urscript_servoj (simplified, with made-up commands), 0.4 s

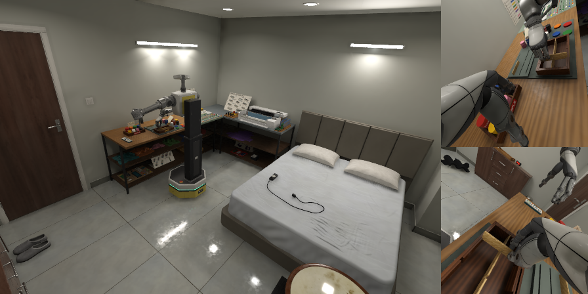R joints 48 26 -73 103 63 -52 -14, 485 81 77, -3 0 -100, -5 100 0, 0, tips 18 44 134, 25 60 134, 6 59 132, -11 43 72. L joints 7 77 -28 127 68 -44 -2, 490 361 182, 0 0 -100, -69 72 0, 104, tips 9 10 133, 25 -112 135, 6 -113 135, -11 -113 131. Torso joints 859. Base. Camera -1954 1803 1179, 55 -72 -43, -78 -63 5
right: servoj([0.8386, 0.4611, -1.2763, 1.7960, 1.0943, -0.9073, -0.2448])
right: rq_move(255)
right: set_thumb([0.018, 0.044, 0.134])
right: set_index([0.025, 0.060, 0.134])
right: set_middle([0.006, 0.059, 0.132])
right: set_ring([-0.011, 0.043, 0.072])
left: servoj([0.1229, 1.3451, -0.4867, 2.2101, 1.1945, -0.7759, -0.0407])
left: rq_move(0)
left: set_thumb([0.009, 0.010, 0.133])
left: set_index([0.025, -0.112, 0.135])
left: set_middle([0.006, -0.113, 0.135])
left: set_ring([-0.011, -0.113, 0.131])
set_torso([0.859])
set_base([0.000, 0.000, 0.0000])

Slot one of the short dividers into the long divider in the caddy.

right: servoj([0.8354, 0.4598, -1.2783, 1.7938, 1.0869, -0.9041, -0.2460])
right: set_thumb([0.021, 0.065, 0.125])
right: set_index([0.023, 0.050, 0.130])
right: set_middle([0.006, 0.050, 0.127])
right: set_ring([-0.011, 0.044, 0.071])
left: set_middle([0.007, -0.113, 0.135])
